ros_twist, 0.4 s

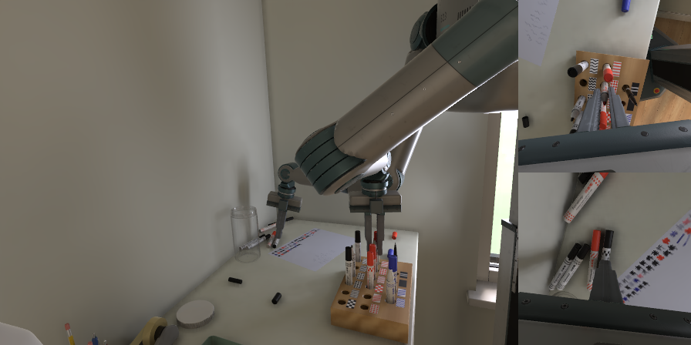R 562 -423 27, 23 -3 -97, -97 13 -23, 0. L 272 -103 112, 0 0 -100, -100 9 0, 15. Base. Camera 476 742 530, 12 -97 -21, -99 -11 -8

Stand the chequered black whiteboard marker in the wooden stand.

right_twist: {linear: {x: -0.009, y: 0.026, z: 0.058}, angular: {x: 0.02, y: 0.14, z: 0.00}}
right_gripper: {position: 0.000}
left_twist: {linear: {x: -0.001, y: -0.001, z: -0.006}, angular: {x: 0.00, y: 0.00, z: 0.00}}
left_gripper: {position: 0.010}
cmd_vel: {linear: {x: 0.000, y: 0.000}, angular: {z: 0.000}}
